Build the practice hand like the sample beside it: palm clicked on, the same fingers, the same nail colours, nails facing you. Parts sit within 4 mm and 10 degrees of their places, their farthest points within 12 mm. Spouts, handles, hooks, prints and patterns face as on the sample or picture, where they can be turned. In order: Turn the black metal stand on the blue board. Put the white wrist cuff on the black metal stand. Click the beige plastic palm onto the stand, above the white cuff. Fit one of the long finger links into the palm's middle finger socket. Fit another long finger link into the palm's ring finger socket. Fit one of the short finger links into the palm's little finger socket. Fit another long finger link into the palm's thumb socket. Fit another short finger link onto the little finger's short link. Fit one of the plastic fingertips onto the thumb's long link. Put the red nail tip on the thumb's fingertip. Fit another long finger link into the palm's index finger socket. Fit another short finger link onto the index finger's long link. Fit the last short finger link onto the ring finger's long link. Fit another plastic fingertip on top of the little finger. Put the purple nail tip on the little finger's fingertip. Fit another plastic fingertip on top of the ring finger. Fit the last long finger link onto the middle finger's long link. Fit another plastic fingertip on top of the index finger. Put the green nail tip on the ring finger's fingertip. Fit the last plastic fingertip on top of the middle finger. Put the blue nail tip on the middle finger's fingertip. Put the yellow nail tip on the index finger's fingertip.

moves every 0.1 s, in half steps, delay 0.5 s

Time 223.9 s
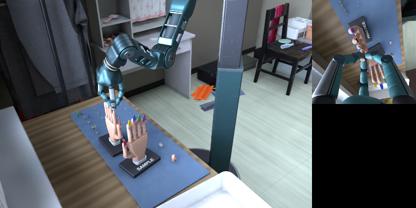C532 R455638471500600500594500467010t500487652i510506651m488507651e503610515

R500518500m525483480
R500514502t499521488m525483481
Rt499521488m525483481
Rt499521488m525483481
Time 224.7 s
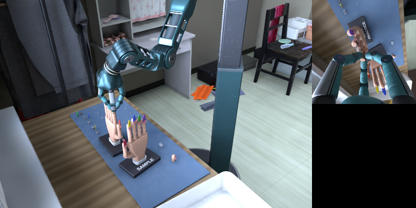C532 R455641472500600500594500467010t500487651i510506651m488507651e504611516

Rt499521488m525483481
Rt499521488m525483481
R498510500t499521488m525483481
R498516500t499521488m525483481
R498518500t499521488m525482481
R496522501t499521488m525482481
Rt499520488m525482480
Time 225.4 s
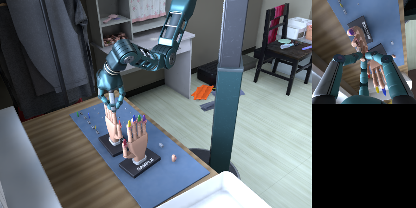C532 R455641471500600500594500466010t500487651i510506651m488507651e504611516

Rt500520489i474485481m526485482
hold
hold
hold
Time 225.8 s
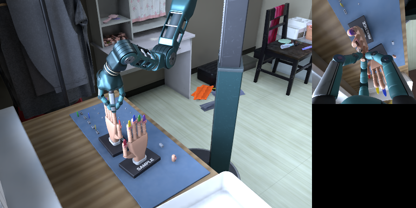C532 R455642471499600499594501467010t500487651i511506651m488507651e504611517

R498508502t500510495i486492492m514492492
R498498502t500500499i499500500m501500500
R498496500t500499500i501500500m499500500
R498494500i501501500m499500500
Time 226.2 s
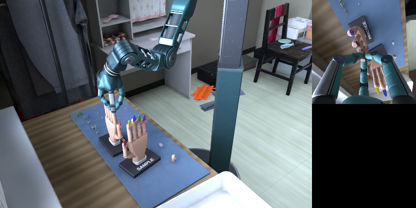C532 R455642471499600500594501467009t500488651i510506651m488507651e504611516

R500478502t500499499i501501499m499501499
R497460505t500499499
R485450515
R471454530500496500500t500498501i503502501m499501501
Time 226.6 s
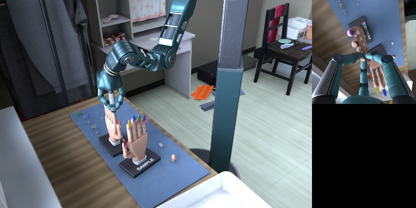C532 R455642471500600500594500467013t500485651i512507652m487508652e504611516

R451474551500490500500t500498501m498501501
R432498569500488500500t500498501i503502501
R426512578500488500500t500498501
R427516576500486500500
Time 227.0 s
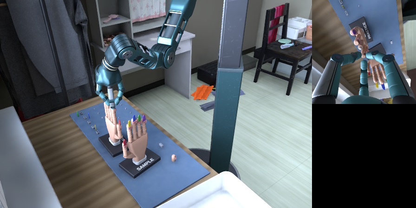C532 R454636472500600500594500467015t500484651i513507651m485508651e503610515

R431526573500486500500
R432534571500486500500
R434544570500486502500
R436552568500486502500
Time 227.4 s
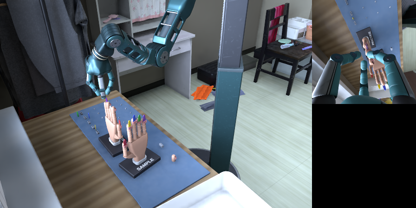C532 R443632484500600500596500473020t500482652i516509652m484509652e497610520

R439558563500488500500
R441562561500488500500
R444566558500486502500
R446572556500486502500
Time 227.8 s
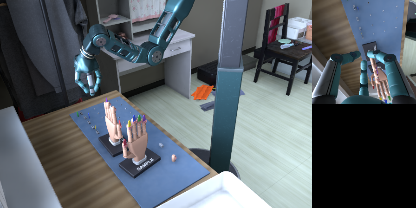C532 R428638500501600500599499483021t500481652i516509652m484509652e491612530

R448574555498486502500
R447570553498486502500
R452566548500488502500
R461558538500490502500
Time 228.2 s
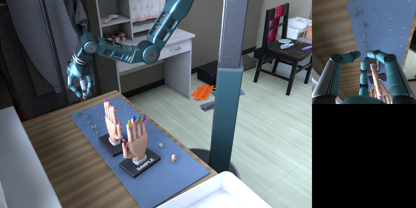C532 R414651514501600500600499493021t500481652i516509652m484509652e487614540

R473550528
R481538518500496502500
R490526510
R496516503
